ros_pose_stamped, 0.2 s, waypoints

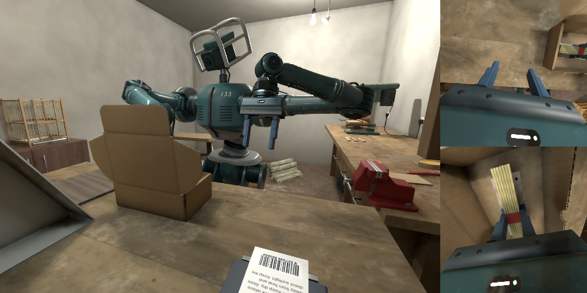R 494 46 49, -1 -1 -100, -100 -10 1, 27. L 396 298 184, 31 0 -95, -1 -100 -1, 59. Base. Camera 906 464 298, -85 -47 -23, -48 88 -1
right_pose: {position: {x: 0.4939, y: 0.0463, z: 0.0492}, orientation: {x: 0.741, y: -0.671, z: 0.001, w: 0.005}}
right_gripper: {position: 0.0270}
left_pose: {position: {x: 0.3960, y: 0.2979, z: 0.1835}, orientation: {x: -0.988, y: 0.007, z: -0.157, w: 0.002}}
left_gripper: {position: 0.0595}
base: {forward: 0.0000, left: 0.0000, turn_left: 0.000}

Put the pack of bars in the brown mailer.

right_pose: {position: {x: 0.4934, y: 0.0462, z: 0.0490}, orientation: {x: 0.738, y: -0.675, z: 0.001, w: 0.002}}
right_gripper: {position: 0.0310}
left_pose: {position: {x: 0.3960, y: 0.2979, z: 0.1845}, orientation: {x: -0.988, y: 0.007, z: -0.157, w: 0.001}}
base: {forward: 0.0003, left: -0.0004, turn_left: 0.000}
